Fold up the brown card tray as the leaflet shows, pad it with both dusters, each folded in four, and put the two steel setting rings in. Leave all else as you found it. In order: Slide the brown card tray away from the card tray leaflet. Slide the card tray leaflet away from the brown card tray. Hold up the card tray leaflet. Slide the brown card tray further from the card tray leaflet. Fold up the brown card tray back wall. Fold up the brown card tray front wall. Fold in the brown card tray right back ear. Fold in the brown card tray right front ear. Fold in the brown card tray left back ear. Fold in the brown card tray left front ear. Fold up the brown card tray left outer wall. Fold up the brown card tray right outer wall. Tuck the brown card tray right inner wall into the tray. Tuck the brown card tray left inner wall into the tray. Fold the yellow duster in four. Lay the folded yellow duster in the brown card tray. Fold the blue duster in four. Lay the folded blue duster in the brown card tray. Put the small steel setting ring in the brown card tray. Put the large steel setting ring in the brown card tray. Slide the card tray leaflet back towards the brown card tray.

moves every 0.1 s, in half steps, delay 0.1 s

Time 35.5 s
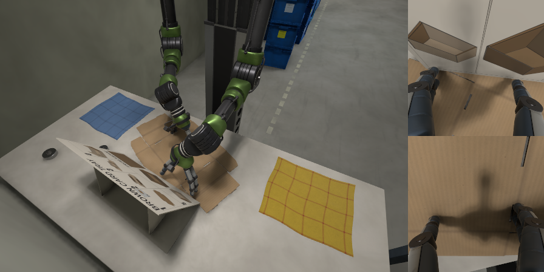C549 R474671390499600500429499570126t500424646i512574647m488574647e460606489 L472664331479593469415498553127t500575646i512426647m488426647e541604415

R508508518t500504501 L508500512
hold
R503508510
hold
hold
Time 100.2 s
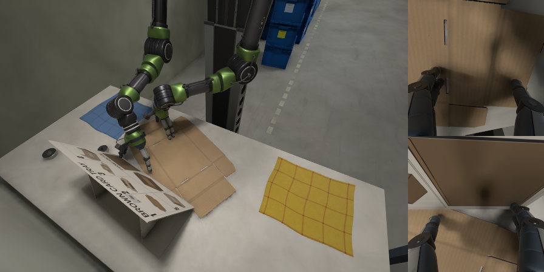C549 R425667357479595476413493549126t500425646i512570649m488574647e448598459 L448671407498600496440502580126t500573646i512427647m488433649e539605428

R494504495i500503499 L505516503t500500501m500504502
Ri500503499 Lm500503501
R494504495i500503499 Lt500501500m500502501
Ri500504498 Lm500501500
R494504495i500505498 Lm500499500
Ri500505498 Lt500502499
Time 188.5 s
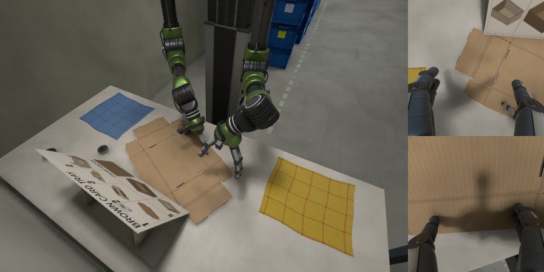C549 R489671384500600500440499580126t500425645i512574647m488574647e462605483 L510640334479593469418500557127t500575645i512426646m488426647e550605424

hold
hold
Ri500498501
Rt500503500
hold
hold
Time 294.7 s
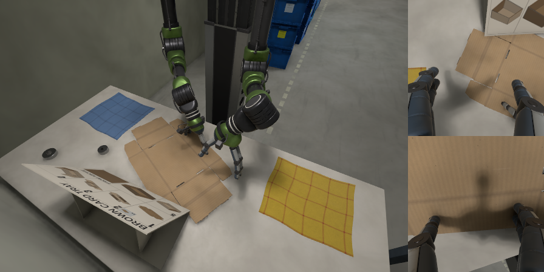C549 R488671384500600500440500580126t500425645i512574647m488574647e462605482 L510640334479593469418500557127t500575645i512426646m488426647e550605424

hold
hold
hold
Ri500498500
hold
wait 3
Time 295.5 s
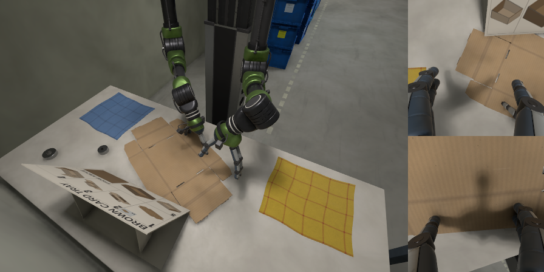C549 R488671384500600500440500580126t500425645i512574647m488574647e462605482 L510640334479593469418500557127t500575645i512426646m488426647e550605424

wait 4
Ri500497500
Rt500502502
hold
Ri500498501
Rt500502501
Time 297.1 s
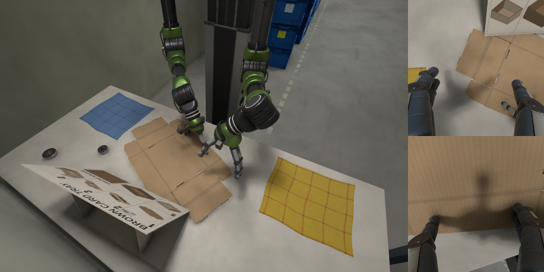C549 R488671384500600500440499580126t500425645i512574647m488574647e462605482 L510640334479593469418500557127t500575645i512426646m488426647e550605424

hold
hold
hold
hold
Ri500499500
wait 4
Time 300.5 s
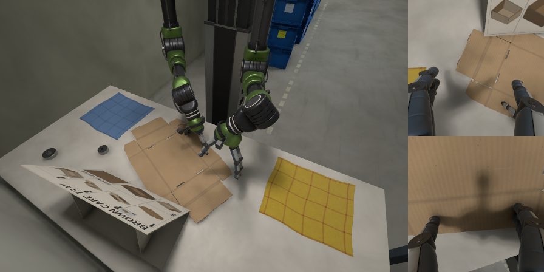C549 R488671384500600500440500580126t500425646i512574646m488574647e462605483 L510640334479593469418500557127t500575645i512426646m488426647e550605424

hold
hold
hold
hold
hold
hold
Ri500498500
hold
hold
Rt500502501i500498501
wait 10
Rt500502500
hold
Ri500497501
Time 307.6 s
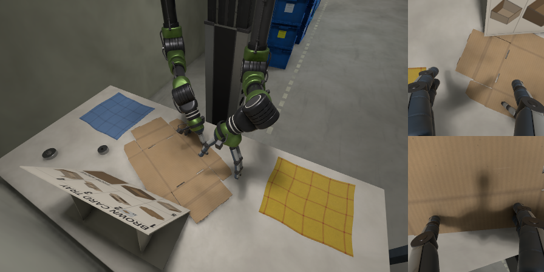C549 R488671384500600500440500580126t500425646i512574647m488574647e462605483 L510640334479593469418500557127t500575645i512426646m488426647e550605424

hold
hold
hold
hold
hold
Rt500503501
hold
hold
Rm500498501
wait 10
Rt500502502m500498502
hold
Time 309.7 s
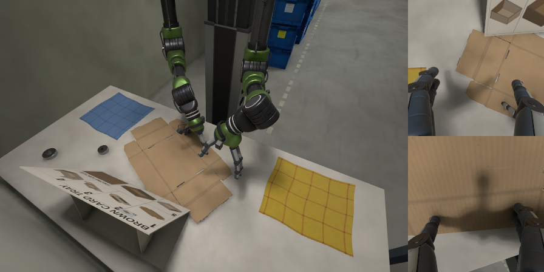C549 R488671384500600500440500580126t500425645i512574647m488574647e462605483 L510640334479593469418500557127t500575645i512426646m488426647e550605424

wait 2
Rm500498500
Rt500502500
hold
Rt500501500
Rm500497500
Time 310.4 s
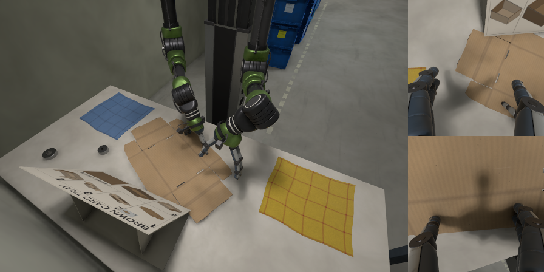C549 R488671384500600500440500580126t500425646i512574647m488574647e462605483 L510640334479593469418500557127t500575645i512426646m488426647e550605424

hold
hold
Rm500498501
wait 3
Rt500502500
hold
hold
Rt500502501
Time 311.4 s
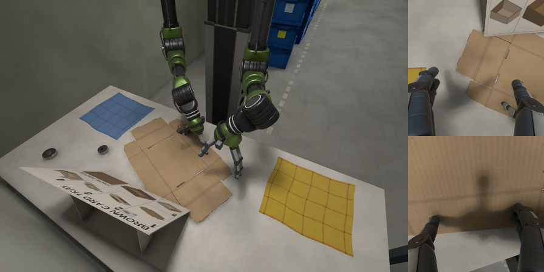C549 R488671384500600500440499580126t500425645i512574647m488574646e462605482 L510640334479593469418500557127t500575645i512426646m488426647e550605424

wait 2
Rm500498502
Ri500499501
Rt500503502
Ri500498501
Rt500502501
hold
Rm500497500
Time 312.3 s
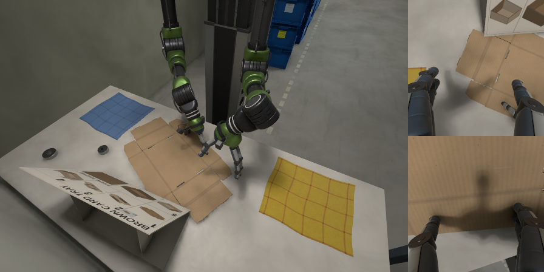C549 R488671384500600500440500580126t500425646i512574647m488574647e462605482 L510640334479593469418500557127t500575645i512426646m488426647e550605424

hold
Ri500498500
hold
hold
hold
hold
hold
Ri500498501
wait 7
Ri500498502m500498502
hold
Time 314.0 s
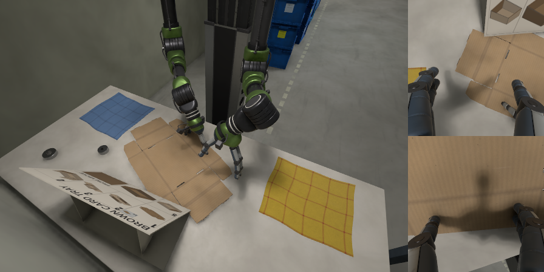C549 R488671384500600500440500580126t500425645i512574647m488574646e462605483 L510640334479593469418500557127t500575645i512426646m488426647e550605424

hold
Ri500498501
hold
hold
Ri500498500m500497500
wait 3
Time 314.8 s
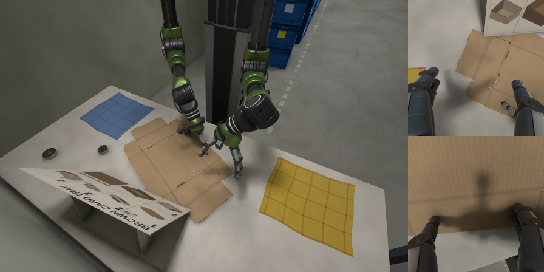C549 R488671384500600500440500580126t500425645i512574647m488574646e462605483 L510640334479593469418500557127t500575645i512426646m488426647e550605424

hold
hold
hold
hold
Rt500501501
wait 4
Rt500502500
hold
hold
Rm500497502
hold
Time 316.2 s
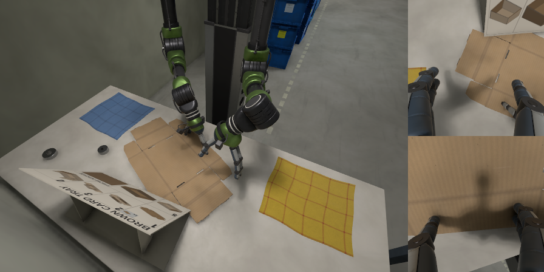C549 R488671384500600500440500580126t500425645i512574647m488574647e462605483 L510640334479593469418500557127t500575645i512426646m488426647e550605424

Rm500497502
Rt500502501
hold
Rm500497501
hold
hold
Ri500498501
Rt500503502
hold
Rm500497500
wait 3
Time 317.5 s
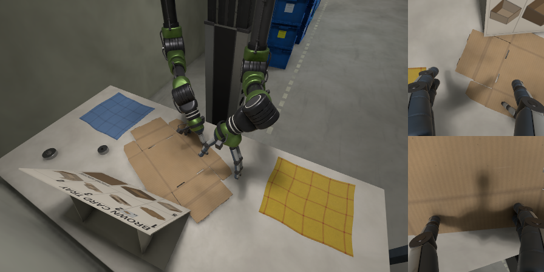C549 R488671384500600500440500580126t500425646i512574647m488573646e462605483 L510640334479593469418500557127t500575645i512426646m488426647e550605424

Rm500498501
Rt500502500
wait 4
Ri500497500
Rm500498501
hold
hold
Rt500503502m500499502
Ri500498502
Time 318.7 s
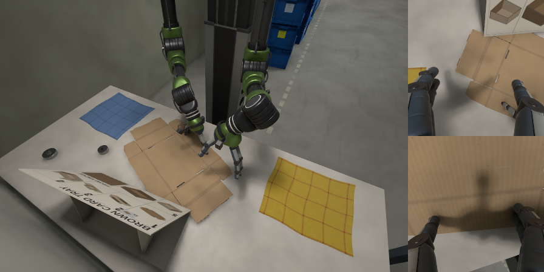C549 R488671384500600500440500580126t500425645i512574646m488574646e462605483 L510640334479593469418500557127t500575645i512426646m488426647e550605424

hold
Rt500502501
Rm500498500
hold
hold
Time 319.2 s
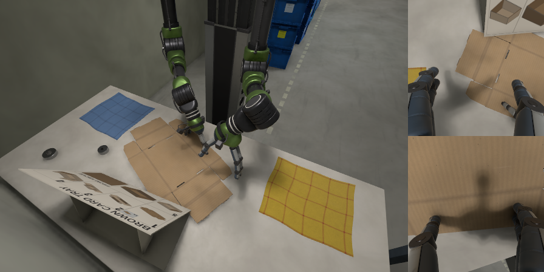C549 R488671384500600500440500580126t500425646i512573647m488574647e462605482 L510640334479593469418500557127t500575645i512426646m488426647e550605424

Ri500499500m500498500
Rt500501500
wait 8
Ri500500501
hold
hold
Ri500499500
Rm500498501
hold
hold
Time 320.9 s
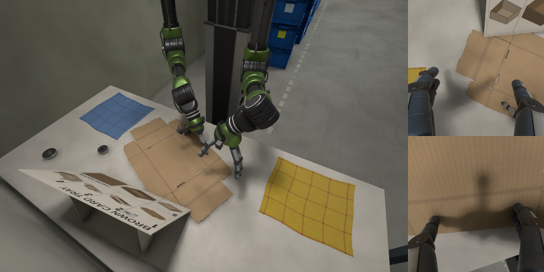C549 R488671384500600500440500580126t500425646i512574647m488574646e462605483 L510640334479593469418500557127t500575645i512426646m488426647e550605424

hold
hold
hold
Rt500501501
Ri500499500
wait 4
Rt500501500
hold
hold
hold
Ri500499501
hold
hold
Rt500502501
hold
hold
hold
Rm500497502
hold
hold
Rm500497501
hold
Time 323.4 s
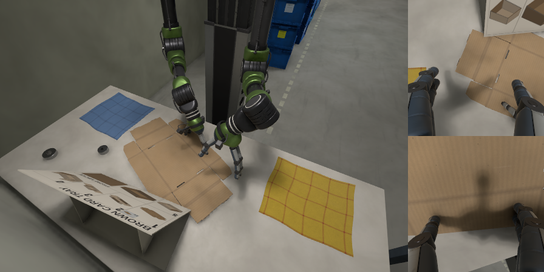C549 R488671384500600500440500580126t500425646i512574646m488574647e462605482 L510640334479593469418500557127t500575645i512426646m488426647e550605424

hold
hold
hold
Ri500498500
hold
Rm500497500
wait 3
Ri500498501
hold
Rm500498502
hold
hold
Rm500497501
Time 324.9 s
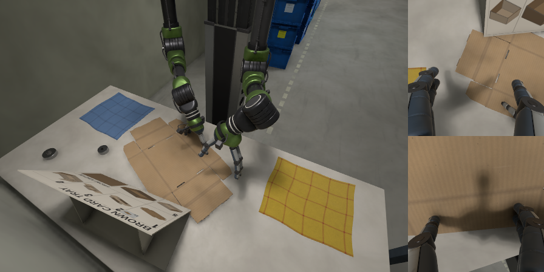C549 R488671384500600500440500580126t500425645i512574646m488574647e462605483 L510640334479593469418500557127t500575645i512426646m488426647e550605424

Ri500498502
hold
hold
Ri500498501
hold
hold
Ri500498500
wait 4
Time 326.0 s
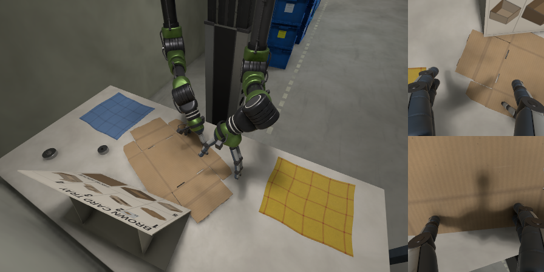C549 R488671384500600500440500580126t500425645i512574646m488574647e462605483 L510640334479593469418500557127t500575645i512426646m488426647e550605424

hold
hold
hold
hold
hold
hold
Rt500503501
hold
hold
hold
hold
hold
hold
hold
hold
hold
hold
hold
Rt500502501
hold
hold
hold
hold
hold
hold
hold
Ri500498501
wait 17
Ri500497501
hold
hold
hold
hold
Ri500498501
hold
hold
hold
hold
Rt500503501
hold
hold
Rt500503502
hold
hold
hold
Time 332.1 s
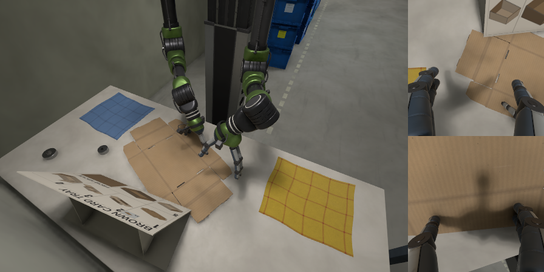C549 R488671384500600500440500580126t500425646i512574647m488574647e462605483 L510640334479593469418500557127t500575645i512426646m488426647e550605424

hold
hold
Rt500502501
hold
Rt500502500
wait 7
Rt500503501
hold
hold
hold
hold
Rt500502502
hold
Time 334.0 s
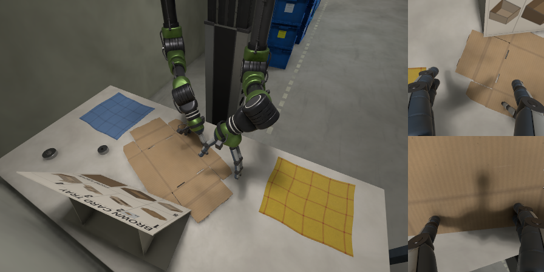C549 R488671384500600500440499580126t500425645i512574647m488574647e462605482 L510640334479593469418500557127t500575645i512426646m488426647e550605424

hold
hold
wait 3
Rt500502500
hold
hold
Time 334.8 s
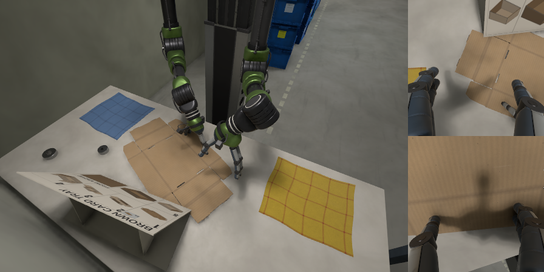C549 R488671384500600500440500580126t500425646i512574647m488574647e462605483 L510640334479593469418500557127t500575645i512426646m488426647e550605424

hold
Rm500497502
hold
hold
Ri500497500
hold
Rm500497501
hold
Ri500499501m500496500
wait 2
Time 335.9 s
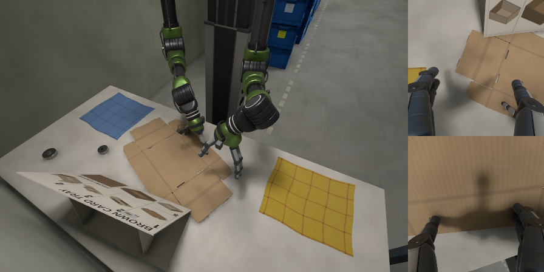C549 R488671384500600500440499580126t500425645i512573646m488574647e462605483 L510640334479593469418500557127t500575645i512426646m488426647e550605424

Ri500499501m500497501
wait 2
Ri500500501
Rt500502501
hold
Ri500499500
Rt500502501
Ri500500499m500498501
hold
Rm500499502
Rt500501501
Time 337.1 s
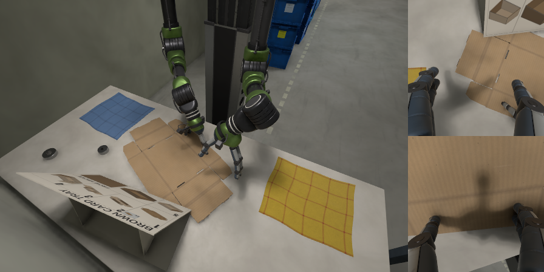C549 R488671384500600500440500580126t500425646i512574646m488573647e462605483 L510640334479593469418500557127t500575645i512426646m488426647e550605424

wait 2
Rm500499500
hold
Ri500499501
Rt500501500m500499500
hold
Rm500499500
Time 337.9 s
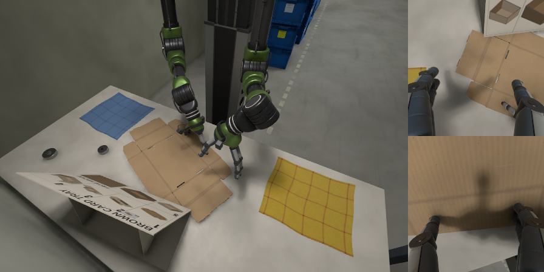C549 R488671384500600500440500580126t500425646i512574647m488574647e462605483 L510640334479593469418500557127t500575645i512426646m488426647e550605424

hold
hold
Rm500499500
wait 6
Ri500498500
hold
hold
hold
Ri500498501
hold
Rm500499501
hold
Rt500502500
hold
hold
Rt500502501i500498502
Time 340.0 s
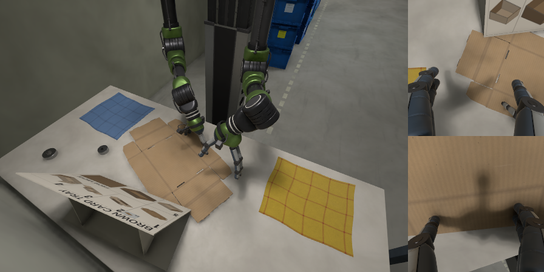C549 R488671384500600500440499580126t500425645i512574646m488574647e462605482 L510640334479593469418500557127t500575645i512426646m488426647e550605424

hold
hold
Ri500497501
hold
Rt500501501
Rm500498501
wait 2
Rm500498500
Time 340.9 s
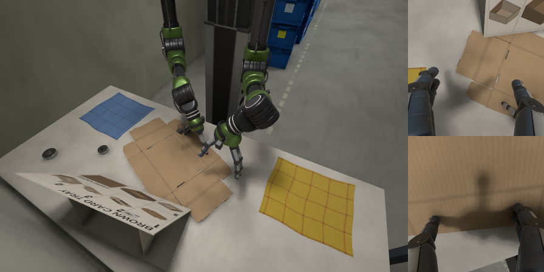C549 R488671384500600500440500580126t500425645i512574647m488574646e462605483 L510640334479593469418500557127t500575645i512426646m488426647e550605424

hold
Rt500502501i500497500
hold
Rm500498501
Ri500497501
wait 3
Ri500497502
hold
hold
R499496504 L502502506502500499500
R499484504 L503502510503502497500
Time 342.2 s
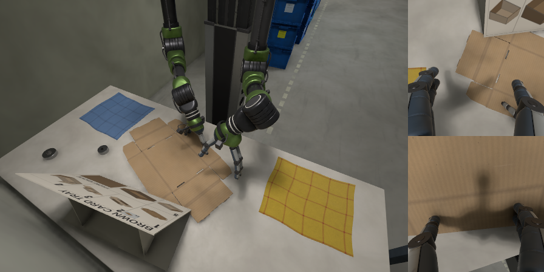C549 R488671384500600500440500580126t500425646i512574647m488574646e462605483 L510640334479593469418500557127t500575645i512426646m488426647e550605424

R499472504m500498501 L502504514
R499466504501500502500i500499500m500501500 L502506518503502497500
R494464506497496503500t500499499i500502499 L500508521505502496500
R482464510495494506500 L501510523505504494500
R465464515494490506500 L500510525505504494500
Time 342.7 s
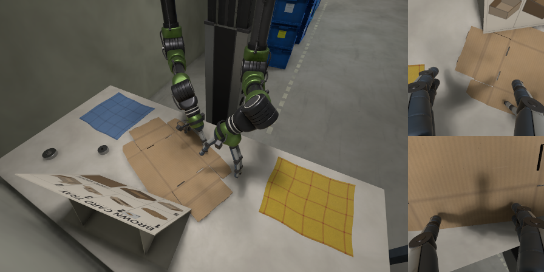C549 R488665385498600500439499580126t500426646i512572647m488574647e462605484 L511641337481594473419500558127t500575645i512426646m488426647e550606425

R447464519492490507500 L498512526503504495500
R431466526492490507500 L496514528503504497500
R417466530492490507500 L497514530505504496500
R406466534492490507500 L494516533506506494500
R400466534492490507500 L491518538508508491500
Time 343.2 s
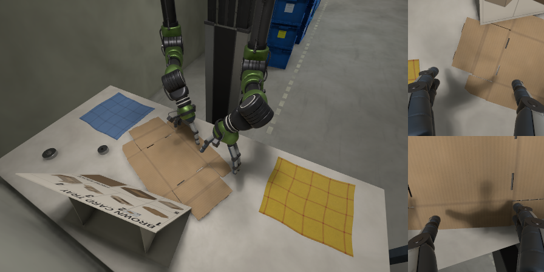C549 R474658389494600493434501575126t500425645i512573647m488574647e460606493 L510644342483596476421501561127t500575645i512426646m488426647e550606429

R395468533492490509500 L486522548510510491500
R395468533492490509500 L480526557510512491500
R398468530492490509500 L474528565510512491500
R404470528492490509500 L470530570510512491500
R412472521492490509500 L467532575512510490500
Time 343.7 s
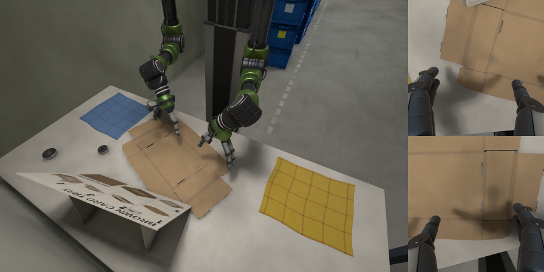C549 R451651395490599486428502569126t500425645i512573647m488574647e461606500 L506650354489598484426502567127t500575645i512426646m488426647e551606433

R423474516492490509500 L465534576512510490500
R439476507492490509500 L465536574510512493500
R454476500492492507500 L464538572510512493500
R470478493493492504500 L467536567510512493500
R479480488492494502500 L469536562512512490500
